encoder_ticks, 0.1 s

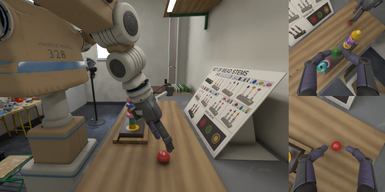R joints 101 37 -120 99 -47 -10 -145, 491 -240 80, 35 16 -92, 42 -91 1, 49, tips 0 -33 146, 0 33 147. L joints 123 5 -108 120 -53 -12 -105, 379 -7 220, 42 -35 -84, -64 -77 0, 26, tips 0 21 146, 0 -22 146. Torso joints 507. Base. Camera 465 -577 300, -6 97 -25, 100 6 -2
3192,2464,687,3169,1515,1937,398,49,0,-33,146,0,33,147,3442,2101,816,3409,1445,1908,858,26,0,21,146,0,-22,146,507,0,0,2048

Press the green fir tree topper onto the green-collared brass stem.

3192,2462,688,3169,1514,1937,399,50,0,-34,146,0,33,147,3443,2097,816,3406,1443,1908,863,12,0,2,138,0,5,135,507,0,0,2048
